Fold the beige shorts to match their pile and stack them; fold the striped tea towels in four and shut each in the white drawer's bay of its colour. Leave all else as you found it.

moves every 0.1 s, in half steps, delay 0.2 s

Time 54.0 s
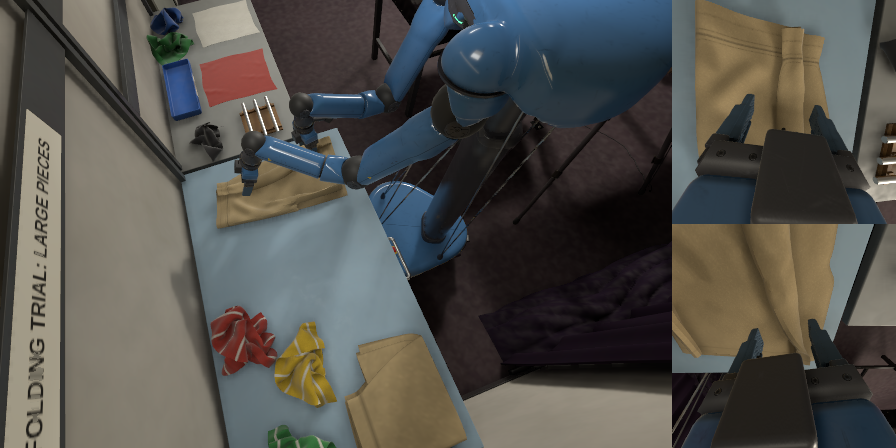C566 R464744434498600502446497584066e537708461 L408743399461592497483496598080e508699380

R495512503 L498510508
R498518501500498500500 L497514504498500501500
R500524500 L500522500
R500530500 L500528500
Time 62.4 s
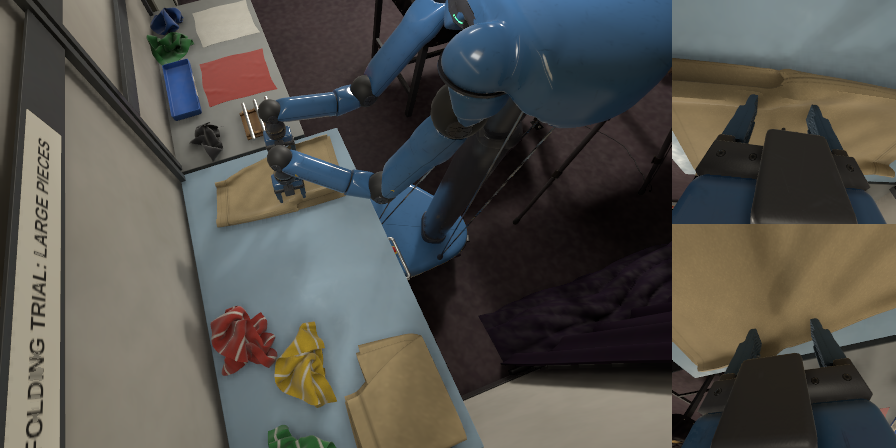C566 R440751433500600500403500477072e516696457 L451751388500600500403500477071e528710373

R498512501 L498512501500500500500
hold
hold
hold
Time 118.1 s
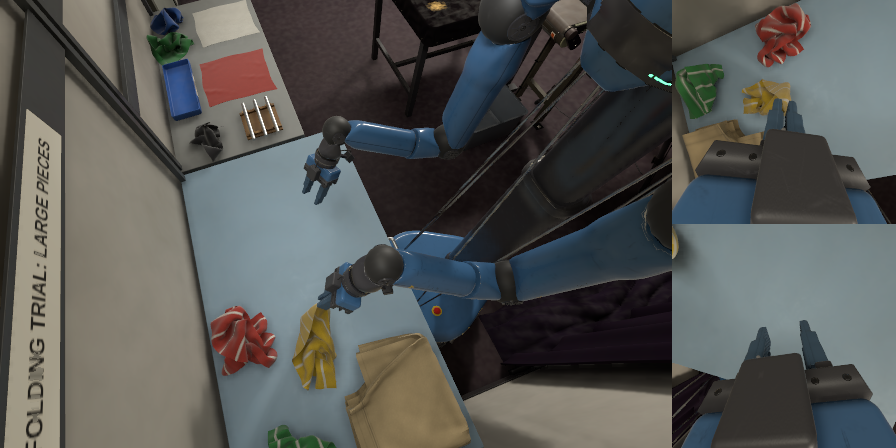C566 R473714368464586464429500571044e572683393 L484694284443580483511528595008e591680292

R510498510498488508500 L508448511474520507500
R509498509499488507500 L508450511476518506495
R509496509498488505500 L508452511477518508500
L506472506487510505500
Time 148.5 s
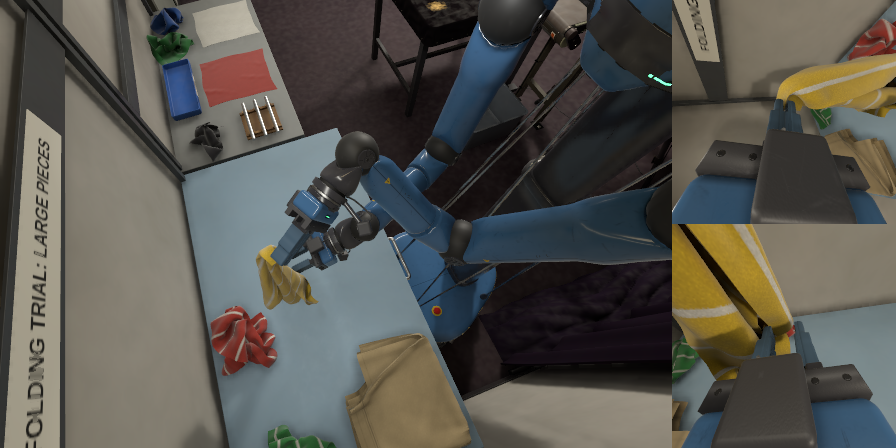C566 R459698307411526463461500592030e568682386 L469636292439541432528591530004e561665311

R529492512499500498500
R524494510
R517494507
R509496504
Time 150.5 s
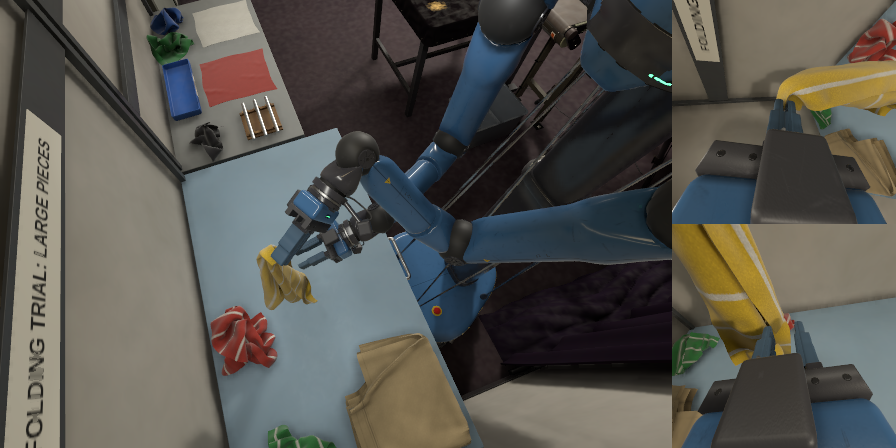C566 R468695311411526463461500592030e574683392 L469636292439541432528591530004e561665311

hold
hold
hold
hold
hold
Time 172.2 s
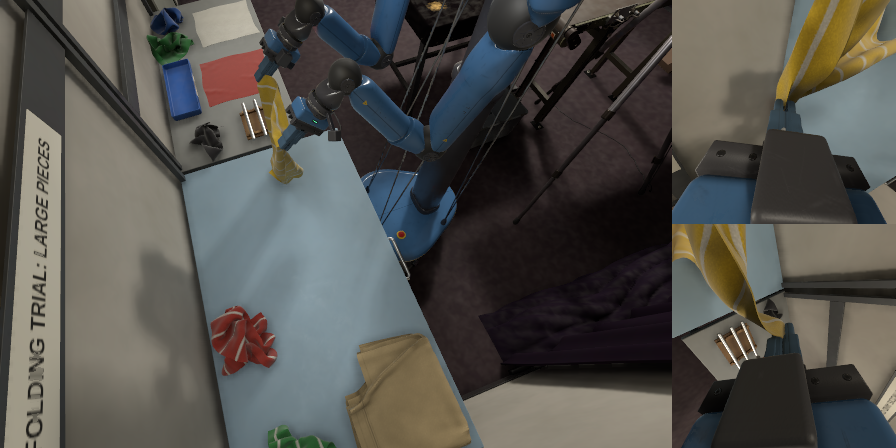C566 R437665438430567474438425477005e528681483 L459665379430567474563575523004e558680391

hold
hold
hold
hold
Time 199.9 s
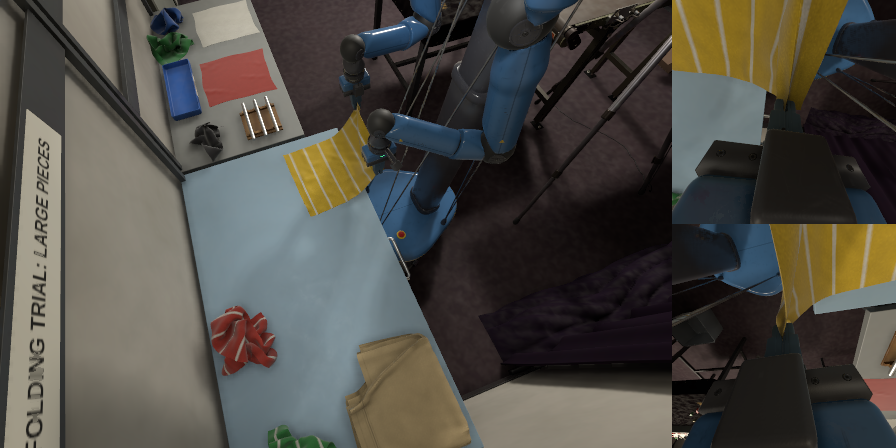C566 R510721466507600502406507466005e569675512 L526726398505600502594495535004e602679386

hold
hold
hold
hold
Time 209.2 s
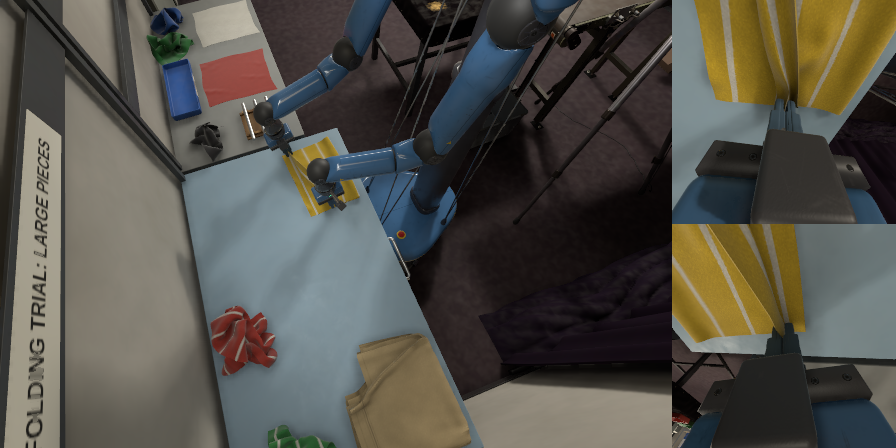C566 R444753438515599507410517460005e503672470 L488752381513599506591485540004e559681387

hold
hold
hold
hold
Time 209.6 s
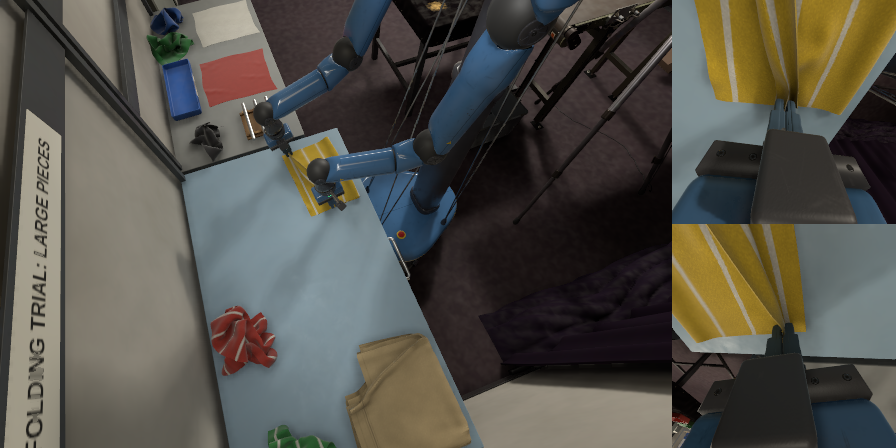C566 R444753438515599507410517460005e503672470 L488753381513599506591485540004e559681387

R500500500
hold
hold
hold
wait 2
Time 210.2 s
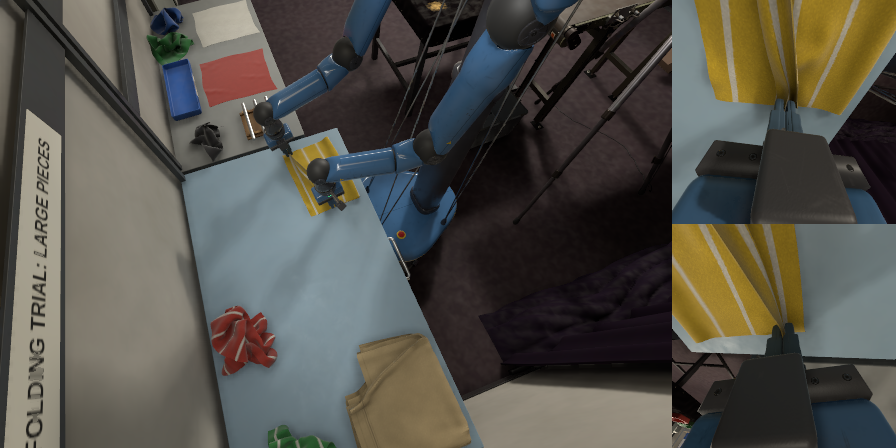C566 R444753438515599507410517460005e502672470 L488753381513599506591485540004e559681387

hold
hold
hold
hold
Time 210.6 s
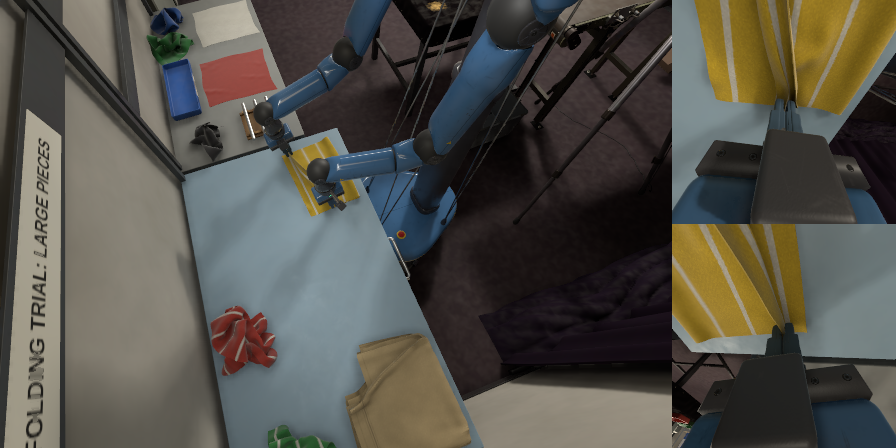C566 R444753438515599507410517460005e502672470 L488752381513599506591485540004e559681387

hold
hold
hold
hold
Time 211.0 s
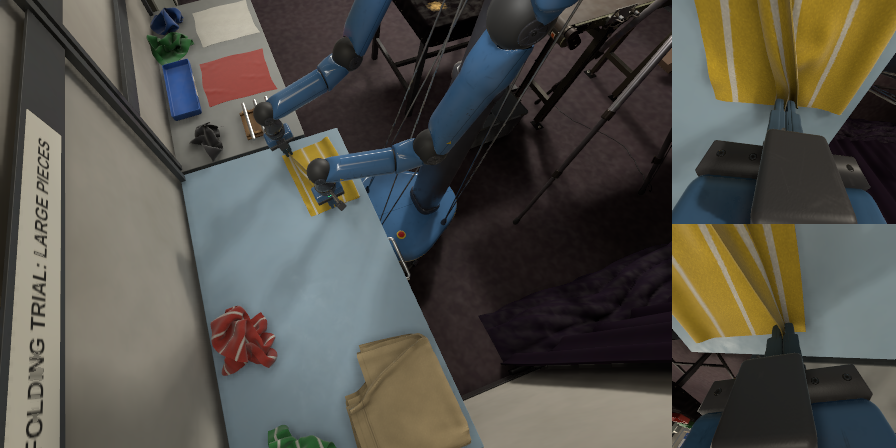C566 R444753438515599507410517460005e502672470 L488753381513599506591485540004e559681387

hold
hold
hold
hold
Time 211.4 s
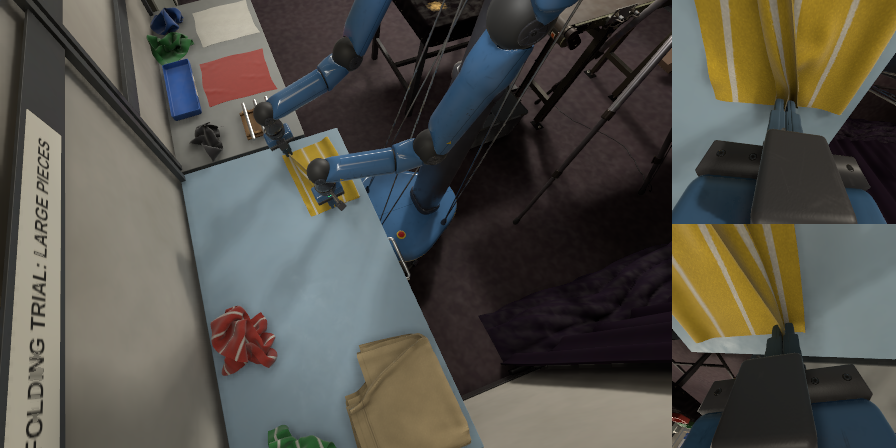C566 R444753438516599507410517460005e502672470 L488753381513599506591485540004e559681387

hold
hold
hold
hold
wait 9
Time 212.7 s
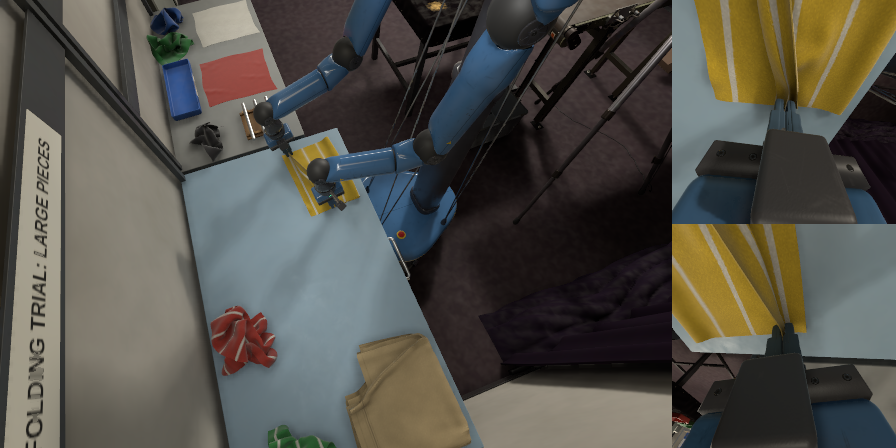C566 R444753438515599507410517460005e502672470 L488752381513599506591485540004e559681387

hold
hold
hold
hold
hold
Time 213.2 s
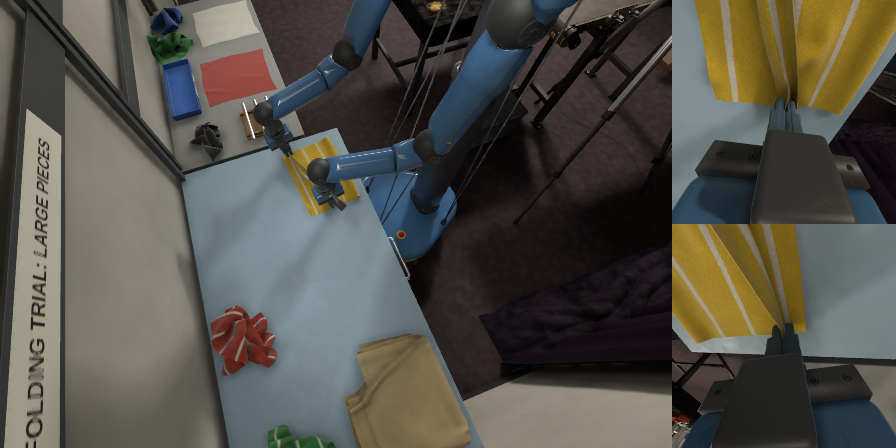C566 R444753438515599507410517460005e502672470 L488752381513599506591485540004e559681387

hold
hold
hold
hold
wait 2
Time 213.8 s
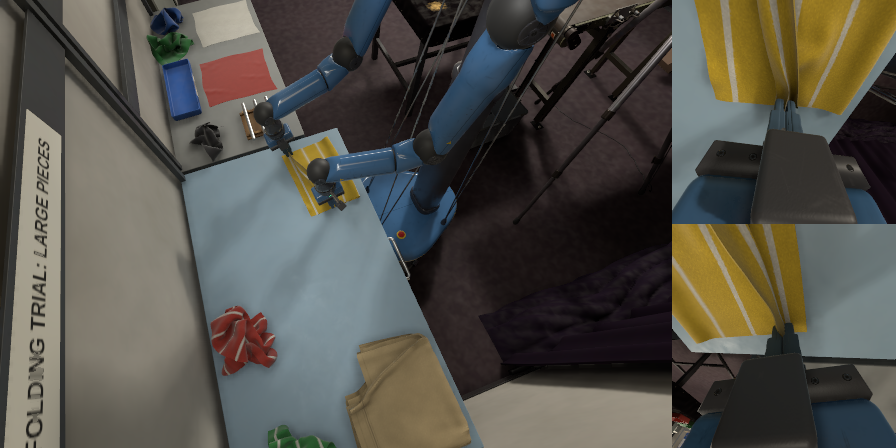C566 R444753438515599507410517460005e503672470 L488753381513599506591485540004e559681387

hold
hold
L500498500500500500510
hold
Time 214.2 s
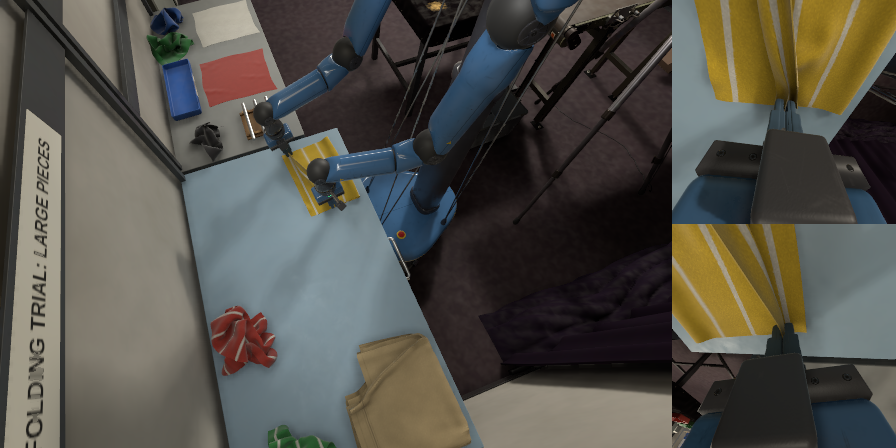C566 R444753438515599507410517460005e502672470 L488753381513599506591485540004e559681387

hold
hold
L502500499500500500512
hold
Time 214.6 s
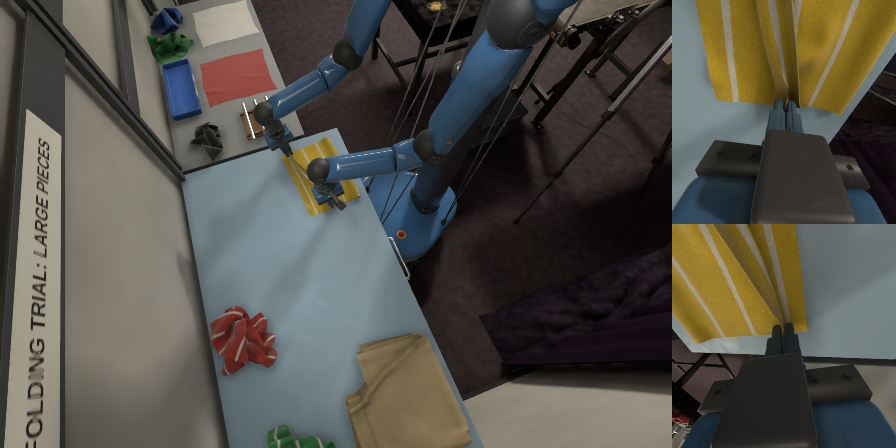C566 R444753438516599507410517460005e502672470 L488752381513599506591485540012e559681387

hold
hold
hold
L500492500
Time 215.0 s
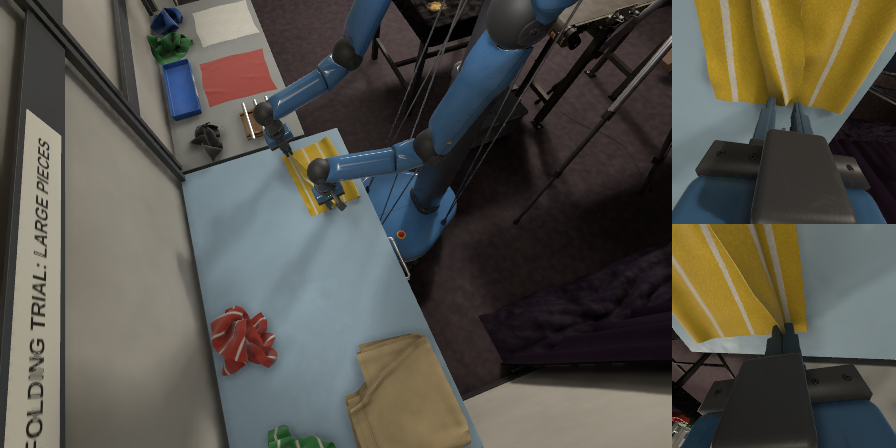C566 R444753438516599507410517460005e502672470 L488752381513599506591485540024e559681387

L500484500500500500503
L502476499
L501472497500500500505
L501470497
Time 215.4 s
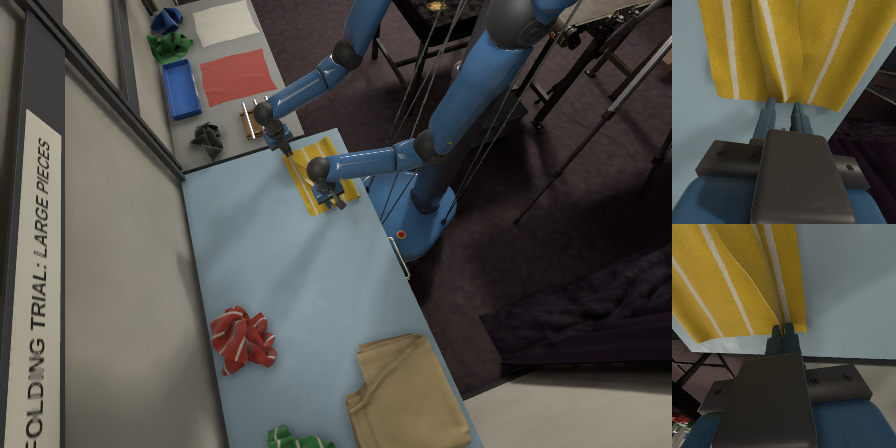C566 R444753438515599507410517460005e502672470 L488750381513599506591486540024e559681387

L503470496
L503470494
L503472494500500500505
L502476495
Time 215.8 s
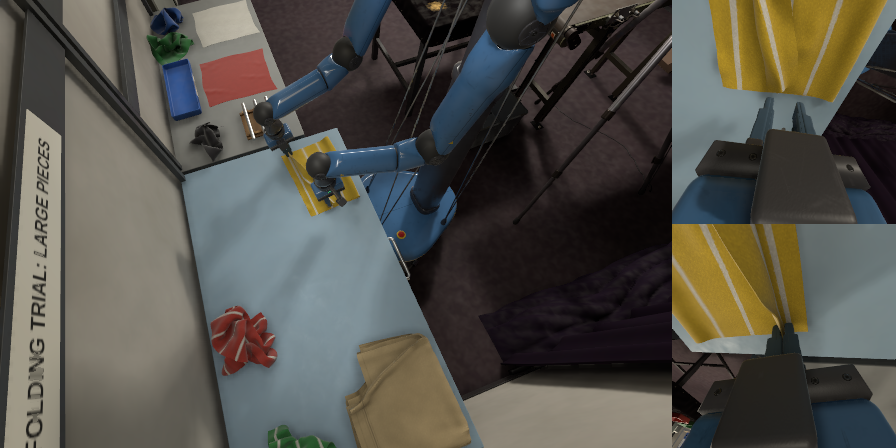C566 R444753438516599507410517460005e502672470 L489743380513599506591486540029e560681387

L502484495
L501492497
hold
hold
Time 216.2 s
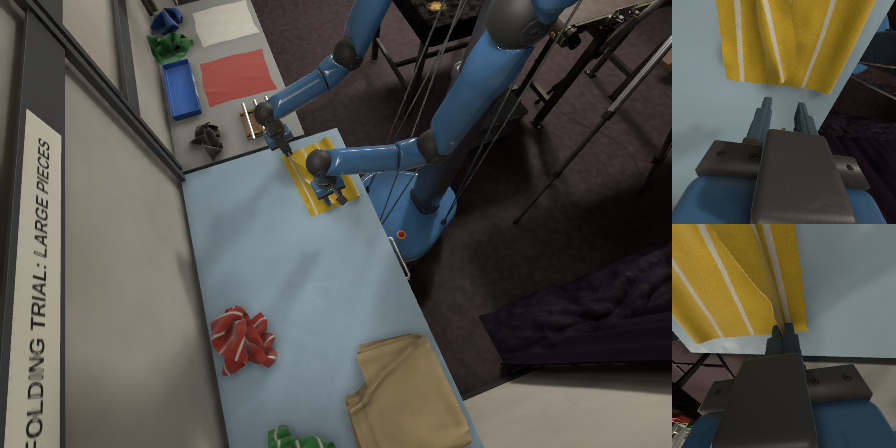C566 R444753438515599507410517460005e503672470 L489739379513599506591486540034e561681387

hold
hold
hold
hold
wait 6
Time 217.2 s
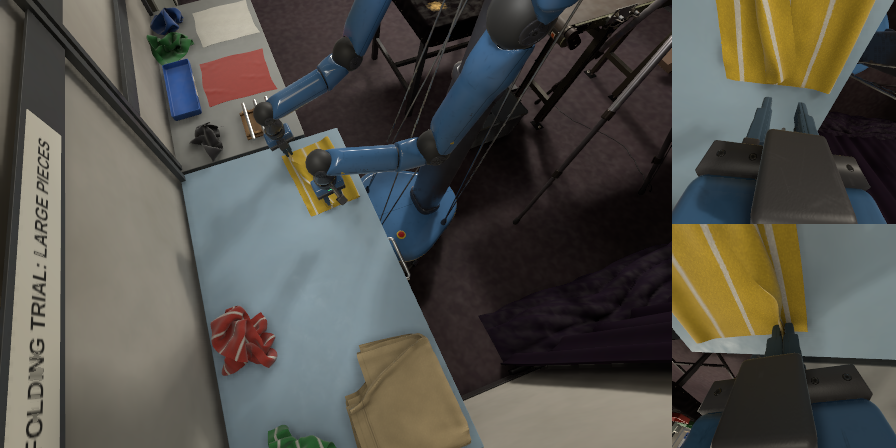C566 R444753438516599507410517460005e502672470 L489739379513599506591486540034e560681387

hold
hold
hold
hold
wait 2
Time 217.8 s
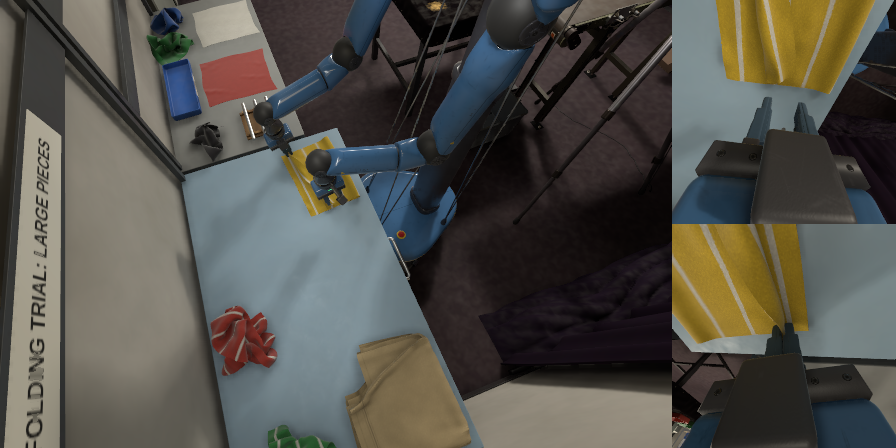C566 R444753438515599507410517460005e502672470 L489739379513599506591486540034e560681387

hold
hold
hold
hold
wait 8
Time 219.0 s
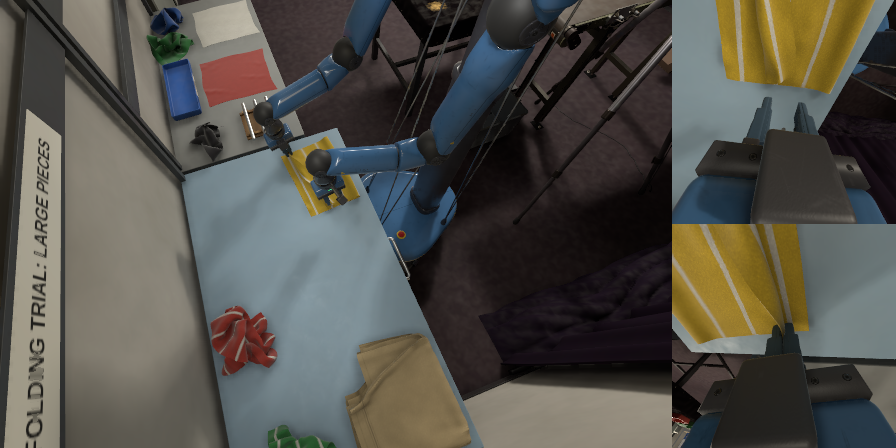C566 R444753438516599507410517460005e502672470 L489739379513599506591486540034e560681387

hold
hold
hold
hold
hold
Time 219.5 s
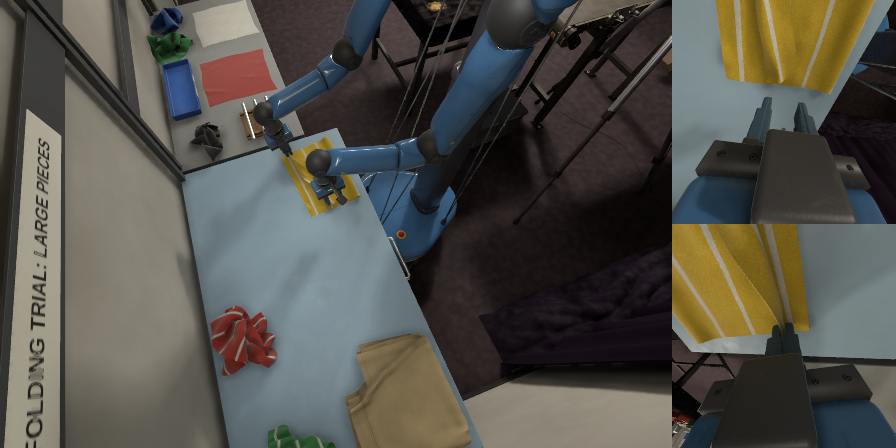C566 R444753438516599507410517460005e502672470 L489739379513599506591486540034e561681387

hold
hold
hold
hold
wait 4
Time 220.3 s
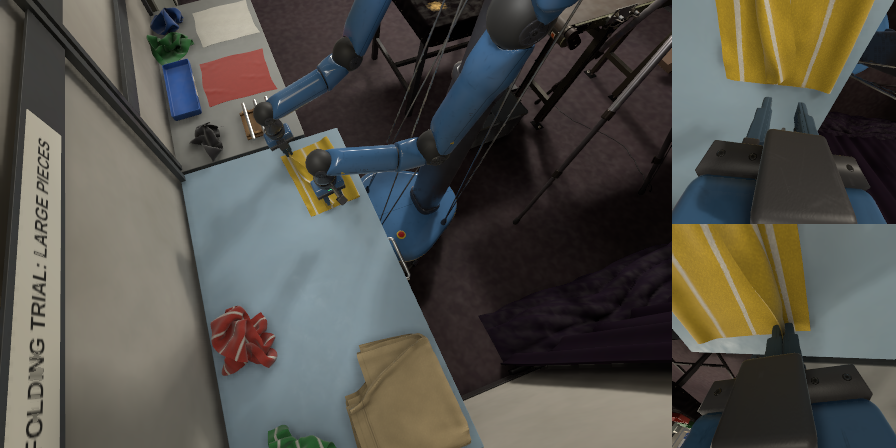C566 R444753438515599507410517460005e502672470 L489739379513599506591486540034e560681387

hold
hold
hold
hold
hold
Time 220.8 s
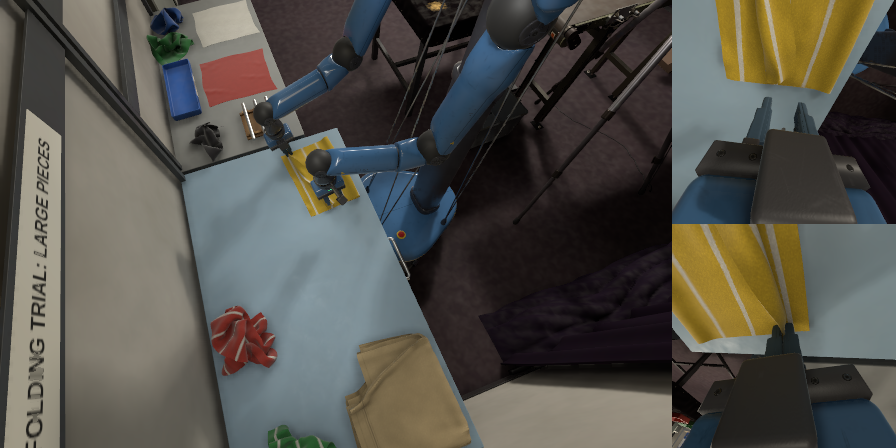C566 R444753438515599507410517460005e502672470 L489739379513599506591486540034e561681387

hold
hold
hold
hold
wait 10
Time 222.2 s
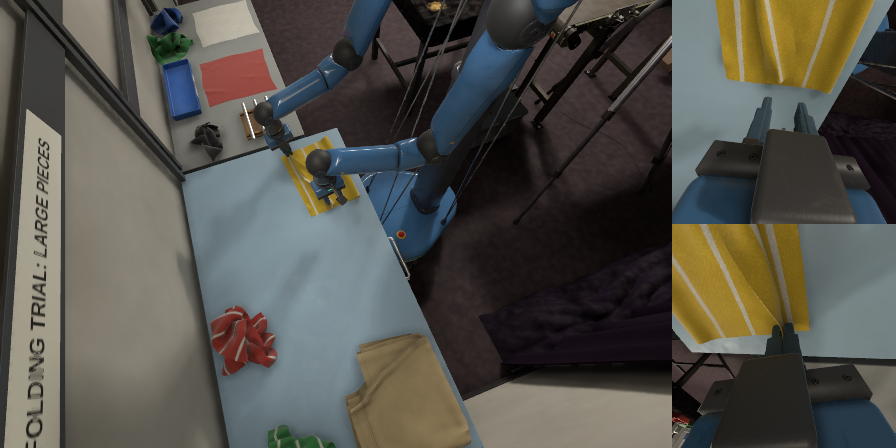C566 R444753438515599507410517460005e503672470 L489739379513599506591486540034e560681387

hold
hold
hold
hold
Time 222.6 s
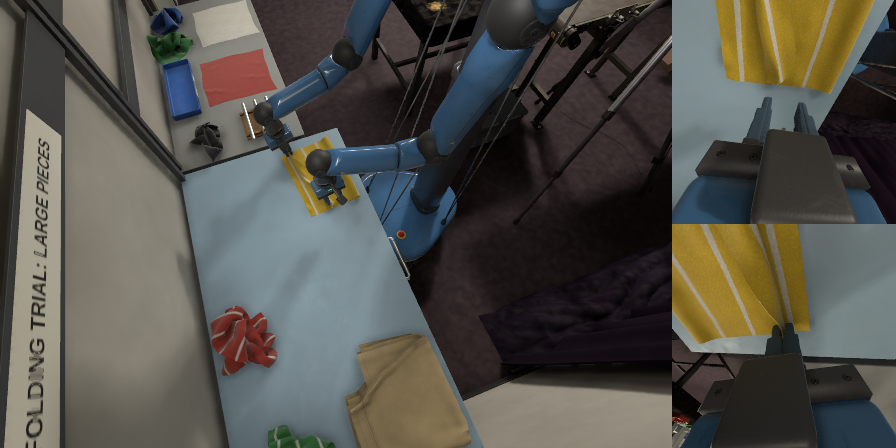C566 R444753438515599507410517460005e502672470 L489739379513599506591486540034e561681387

hold
hold
hold
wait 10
L500498500500500500507
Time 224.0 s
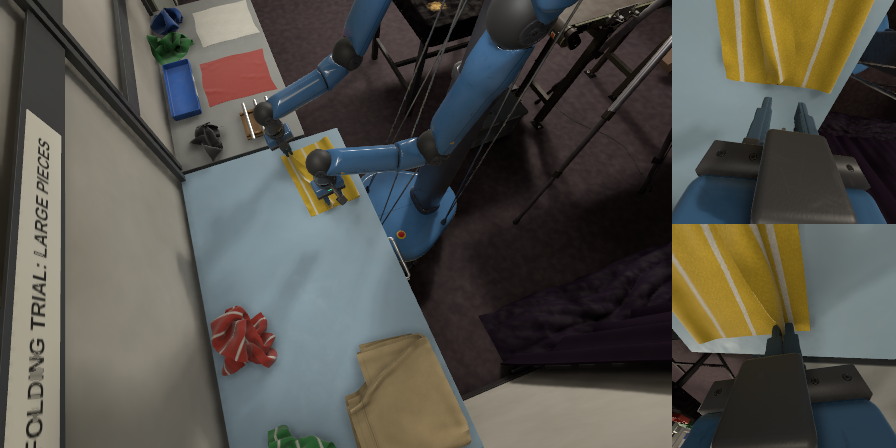C566 R444753438515599507410517460005e502672470 L489739379513599506591486540034e560681387

L501500502
L500500504499498503513
L499502507498498505500
L498504508498498505512
L499506510497498506500
L499508512496496509506
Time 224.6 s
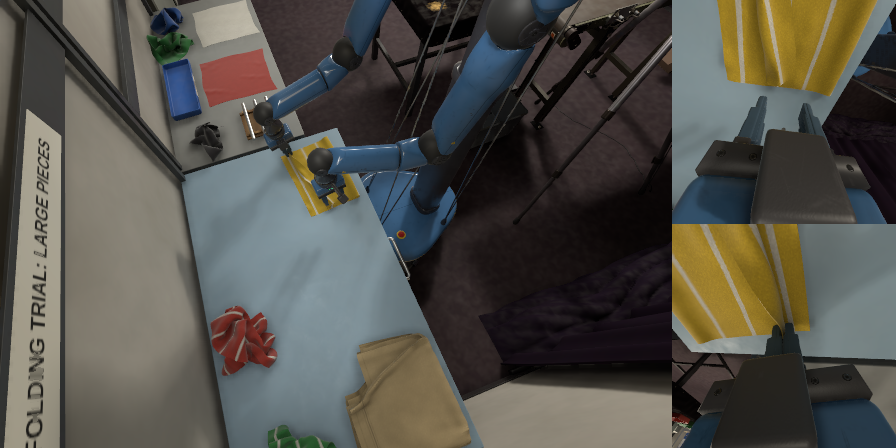C566 R444753438515599507410517460005e502672470 L489739380511599505591488541054e562681387

L499512514497496511500
L497514515495496512505
L498514513495496512500
L499516512497496511500
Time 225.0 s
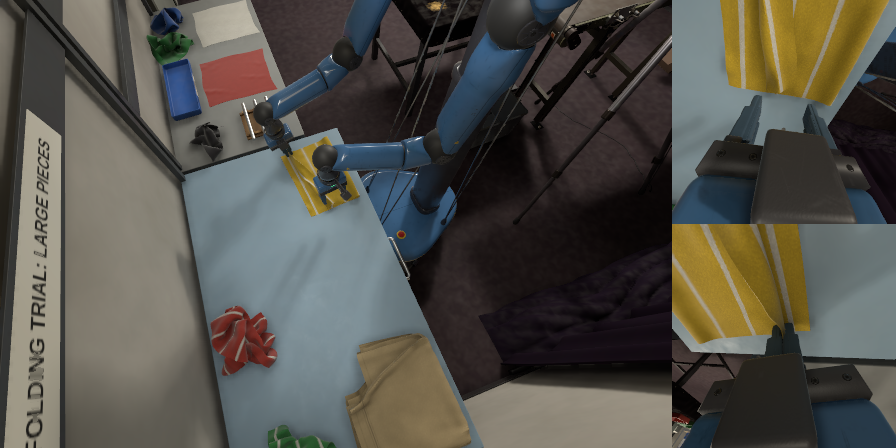C566 R444753438515599507410517460005e502672470 L488742383503600502590497544066e566682389

L499518512498496508500
L499520512497496506500
L499522512
L499524512499500503500
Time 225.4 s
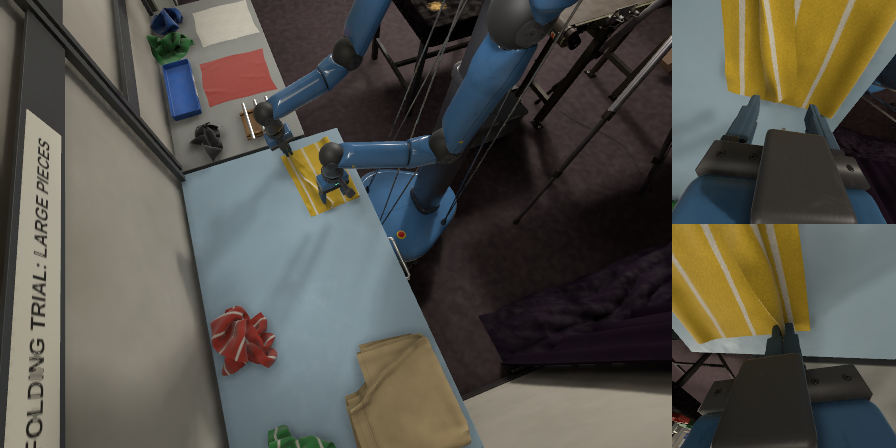C566 R444753438515599507410517460005e502672470 L488746385497600499589503546066e569682389

L499528510
L499528507
L494524501
L485516494
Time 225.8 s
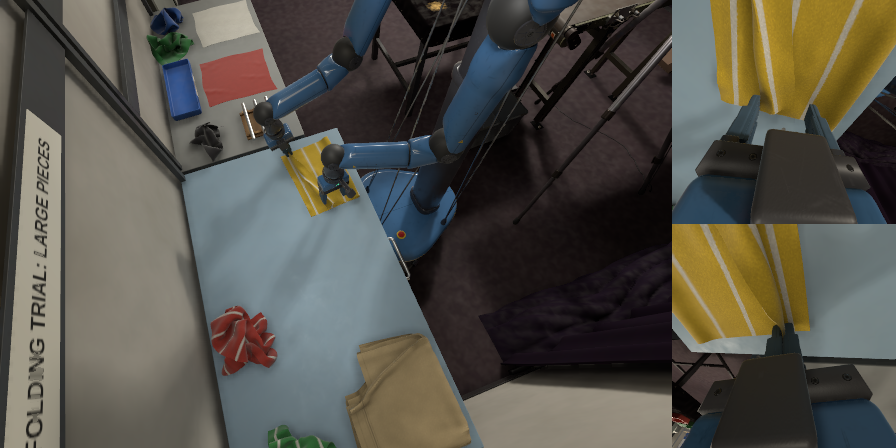C566 R444753438515599507410517460005e502672470 L488752388495600498588505547066e570682389

L478508489
L475502487
L474500485
L474500485
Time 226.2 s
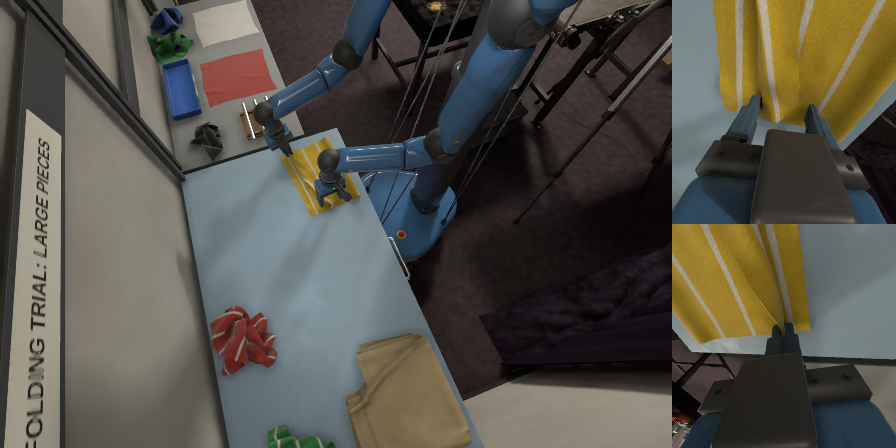C566 R444753438515599507410517460005e502672470 L484755386495600498588505547066e566682389

L473498487
L475498487
L475498487
L477500487
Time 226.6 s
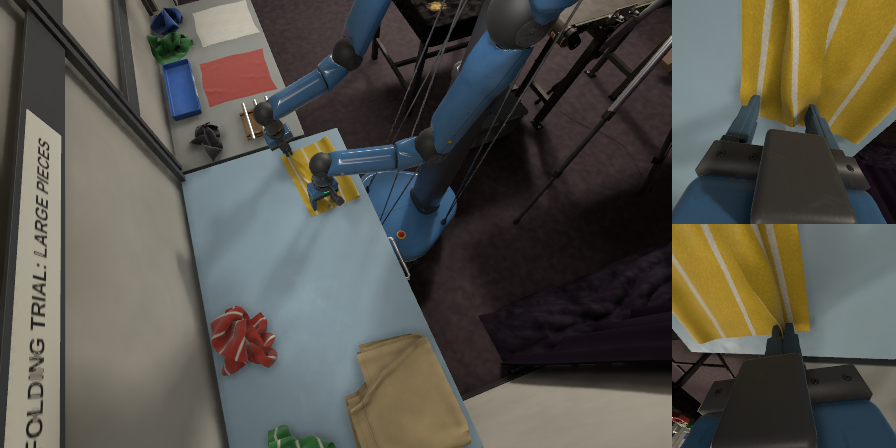C566 R444753438515599507410517460005e502672470 L478755383495600498588505547066e560681389

L478500489
L481498490
L484498491
L487500493
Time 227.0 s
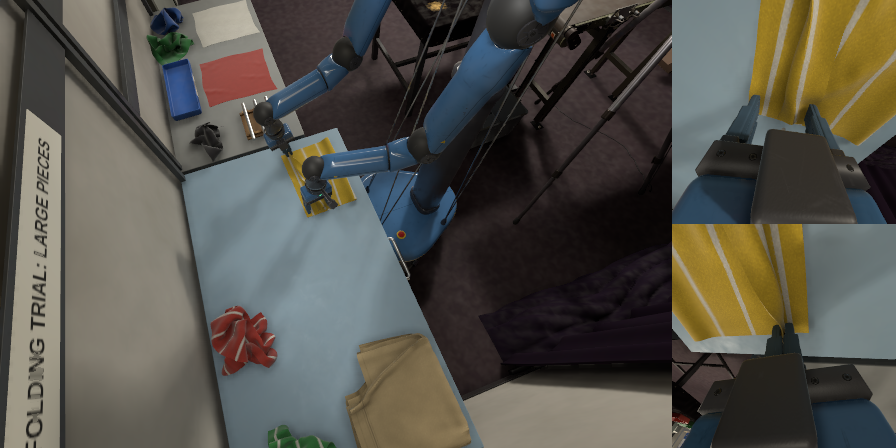C566 R444753438516599507410517460005e502672470 L473755380495600498588505547066e554680388

L491498496
L494500497
hold
hold
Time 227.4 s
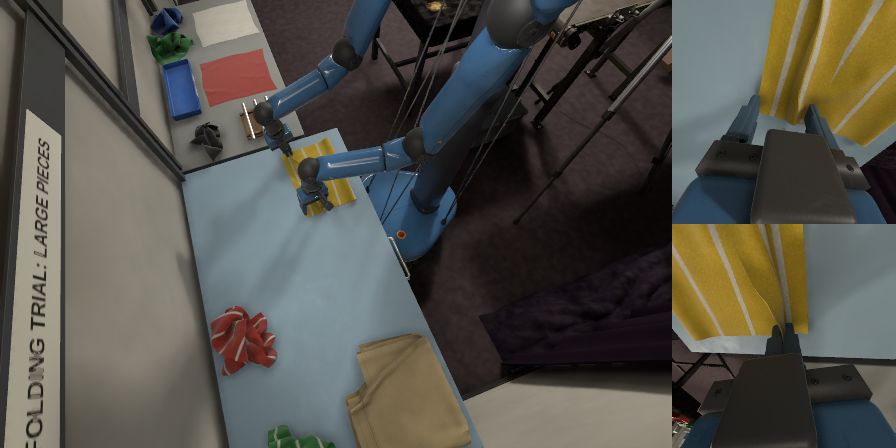C566 R444753438515599507410517460005e502672470 L470755379495600498588505547066e551679387

hold
hold
hold
hold
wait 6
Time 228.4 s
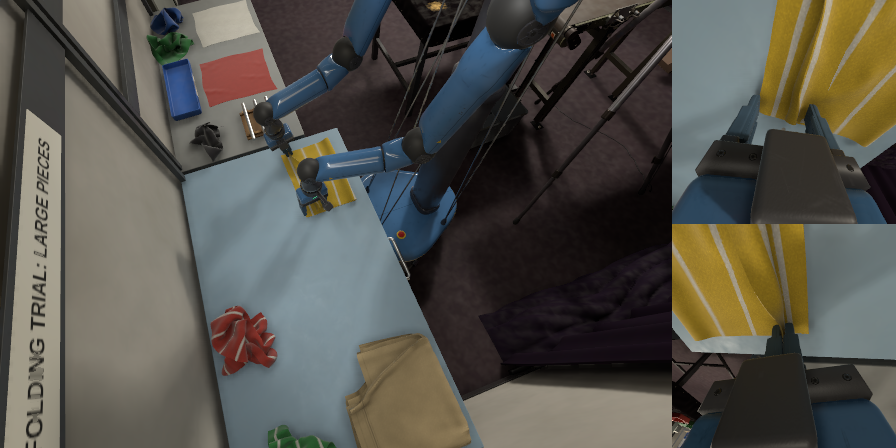C566 R444753438515599507410517460005e502672470 L470755379495600498588505547066e551678387

hold
hold
hold
hold
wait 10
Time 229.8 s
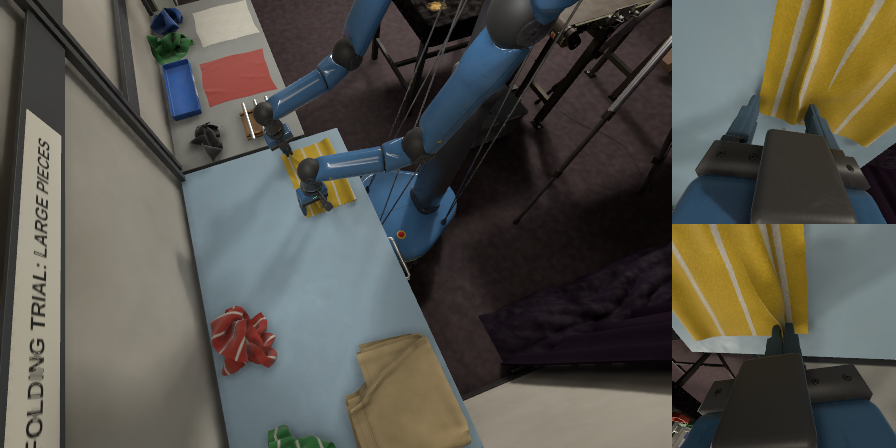C566 R444753438515599507410517460006e502672470 L470755379495600498588505547066e551678387

hold
hold
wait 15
L497498499
L494498497
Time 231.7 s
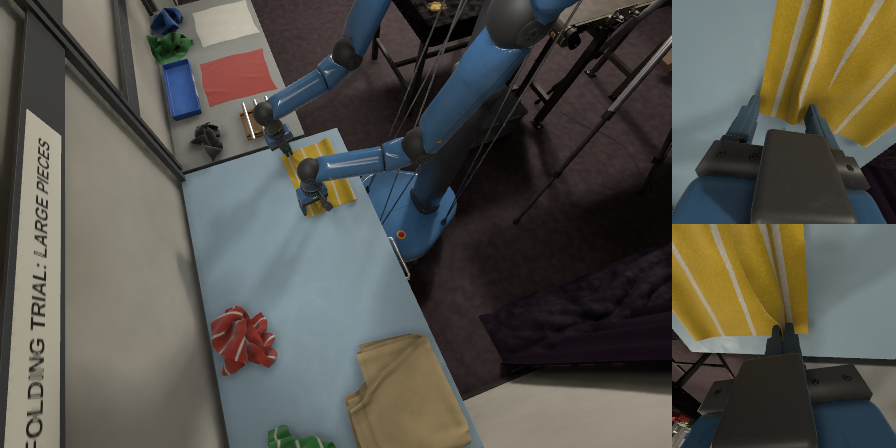C566 R444753438515599507410517460006e502672470 L470755379495600498588505547066e551678387

L490498494
L485498492
L480498493
L479498491
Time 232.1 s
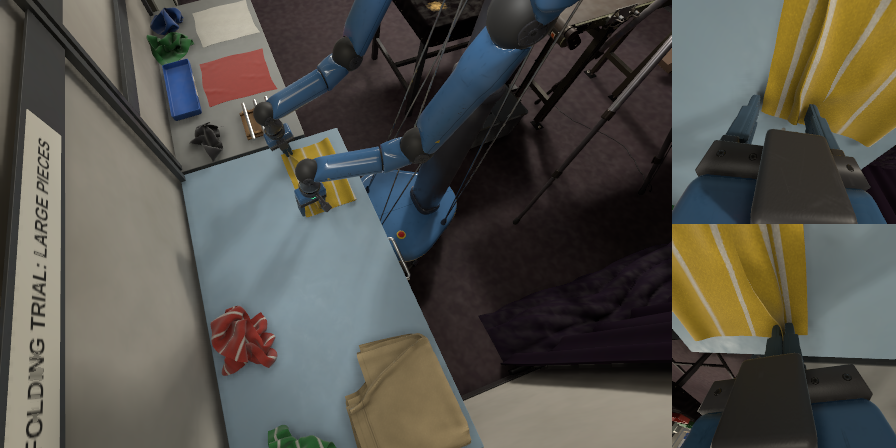C566 R444753438515599507410517460006e502672470 L468754378495600498588505547066e549678387

L479498491500498500500
L479500491
L477500492
L479500491
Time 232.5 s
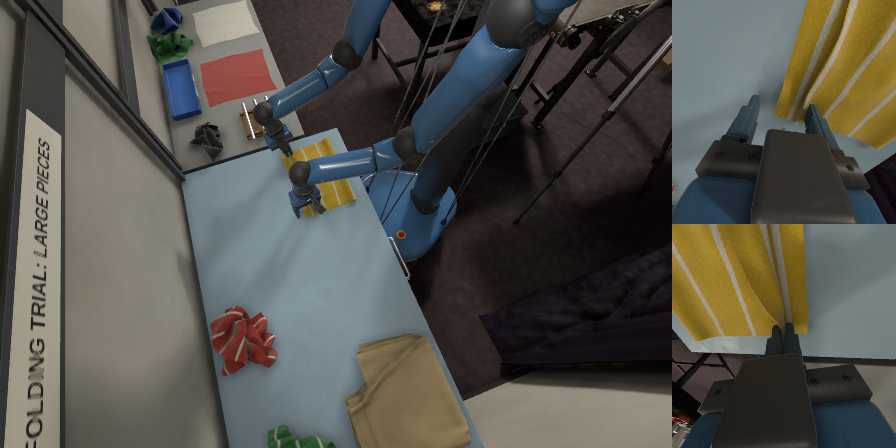C566 R444753438516599507410517460006e502672470 L464754376495600498588505547066e544676386

L478498489
L479500491
L477498492
L477498492
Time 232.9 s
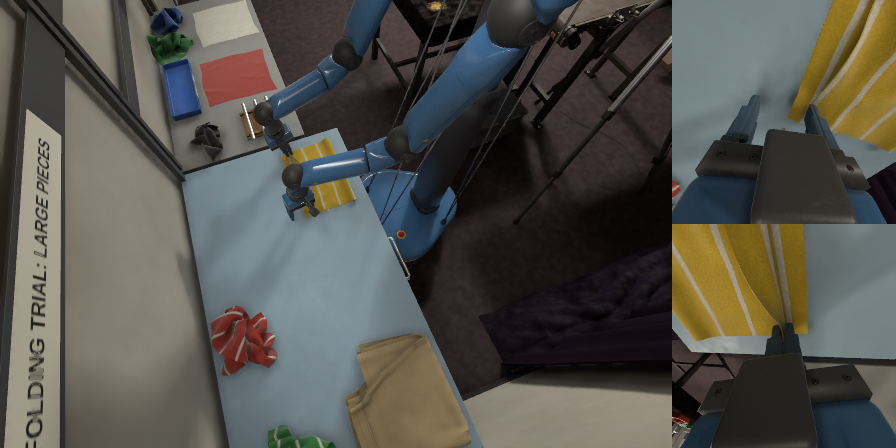C566 R444753438515599507410517460006e502672470 L459754373495600498588505547066e538674384

L477498492
L477498492
L479498491
L482496492
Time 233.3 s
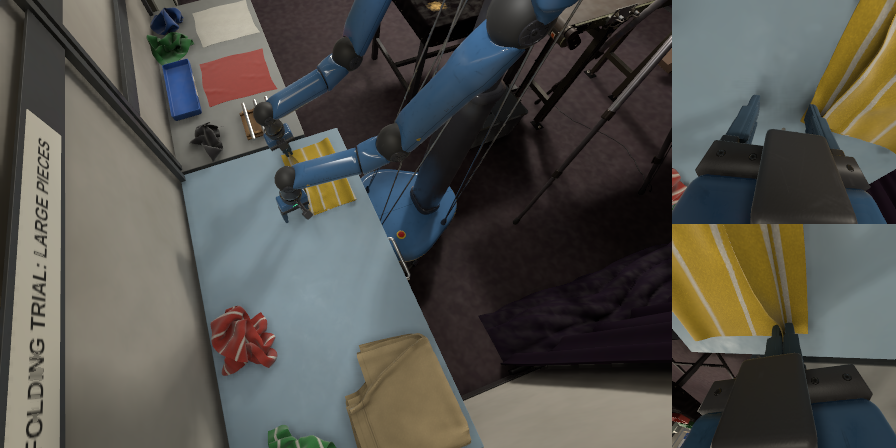C566 R444753438515599507410517460006e502672470 L454754371495600498588505547066e532670383

L485488492
L487482493
L488480495
L491478496
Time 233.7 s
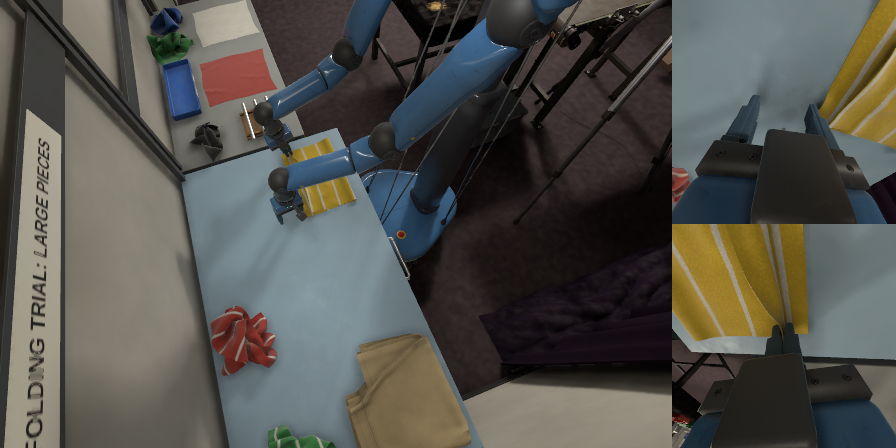C566 R444753438515599507410517460006e502672470 L450753370495600498588505547066e527667382

L496482497
L499490498
L500496500
hold
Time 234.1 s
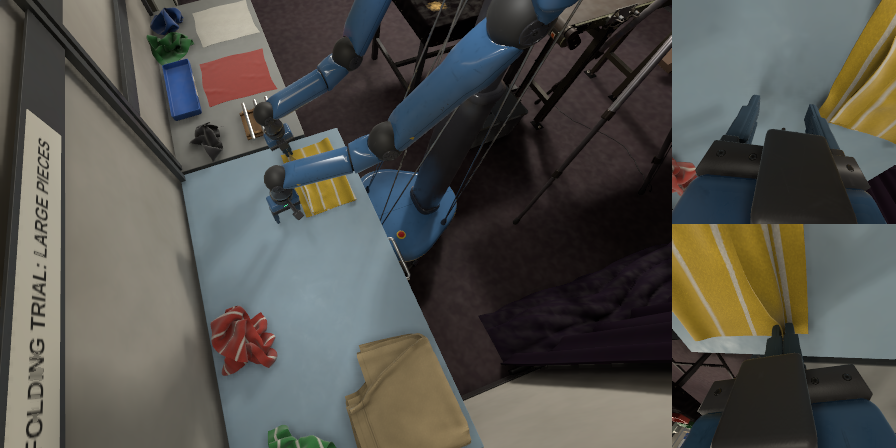C566 R444753438515599507410517460006e502672470 L448749369495600498588505547066e526666382

L500498500
hold
hold
hold
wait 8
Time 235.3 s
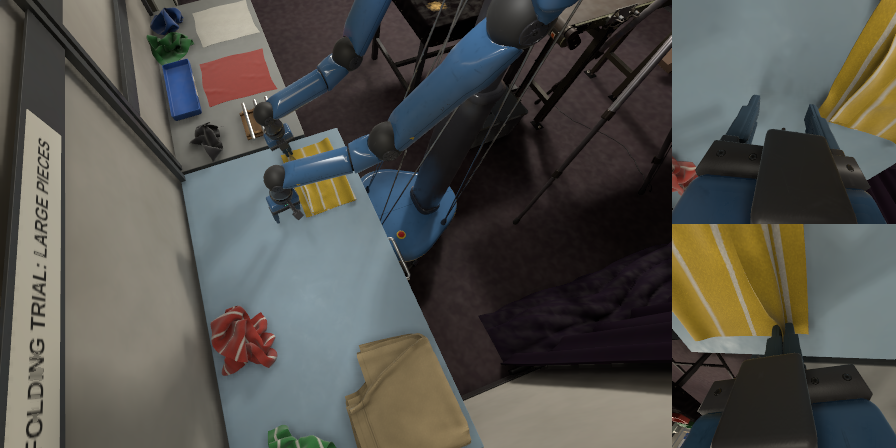C566 R444753438515599507410517460006e502672470 L448748369495600498588505547066e526666382

hold
hold
hold
hold
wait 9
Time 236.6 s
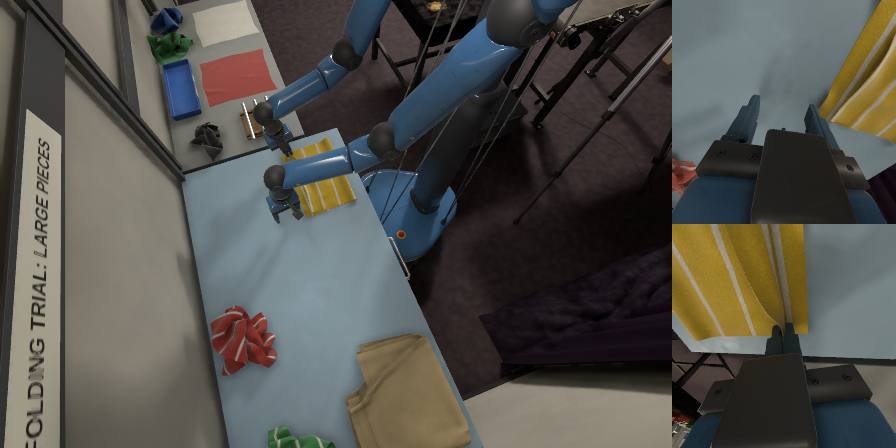C566 R444753438515599507410517460006e502672470 L448748369495600498588505547066e526666382

hold
hold
hold
hold
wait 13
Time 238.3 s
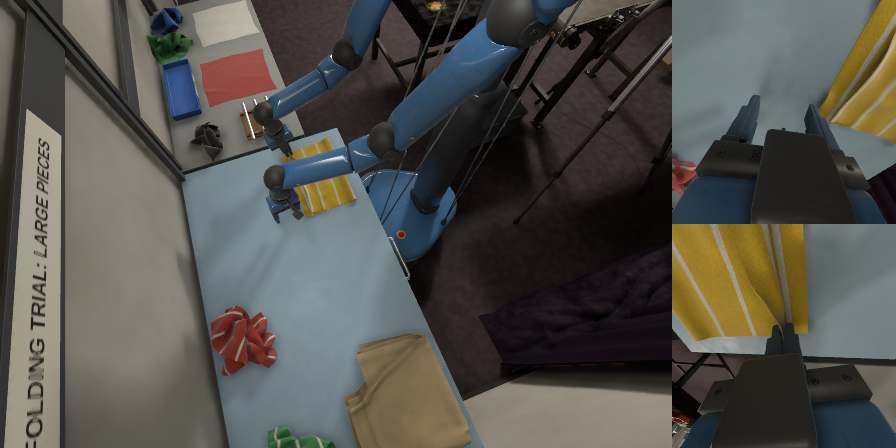C566 R444753438515599507410517460006e502672470 L448748369495600498588505547066e526666382

hold
hold
hold
hold
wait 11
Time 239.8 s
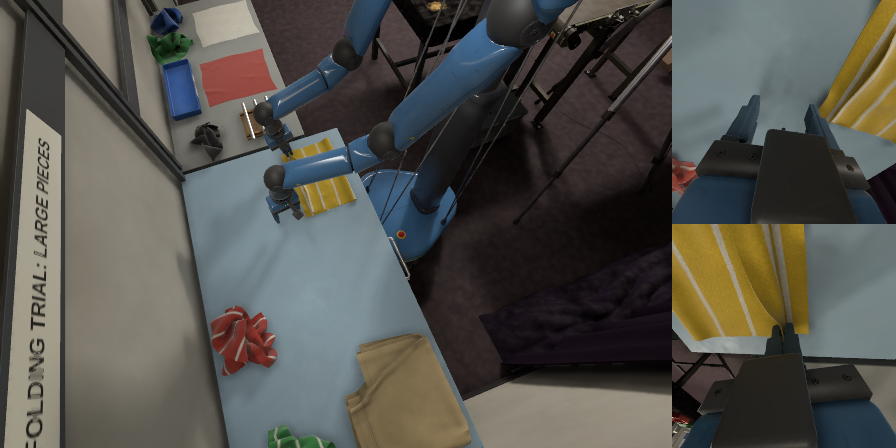C566 R444753438516599507410517460006e502672470 L448748369495600498588505547066e526666382

hold
hold
hold
hold
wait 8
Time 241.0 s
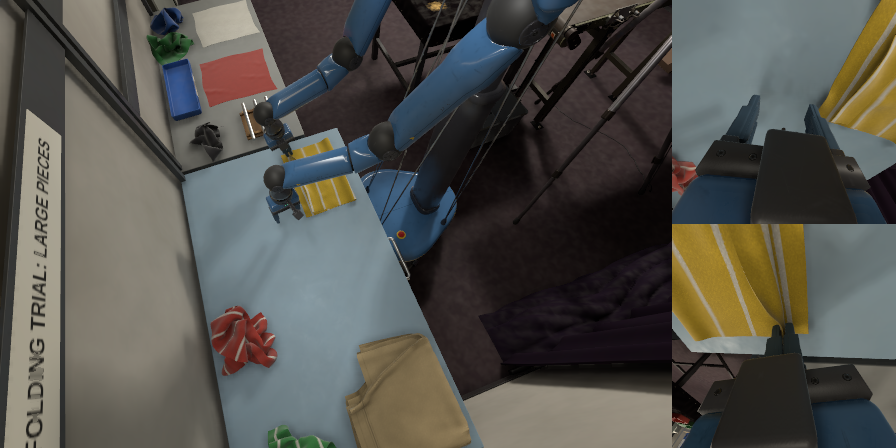C566 R444753438515599507410517460006e502672470 L448748369495600498588505547066e526666382

hold
hold
hold
hold
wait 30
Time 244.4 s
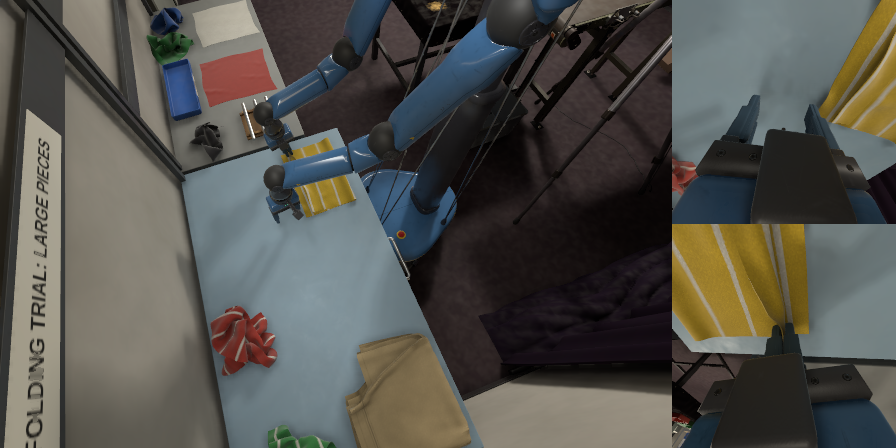C566 R444753438515599507410517460006e502672470 L448748369495600498588505547066e526666382

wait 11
L503496505
L504492512500502500500
L508488519503502501500
L509484525505502502500
L513482532505504502500
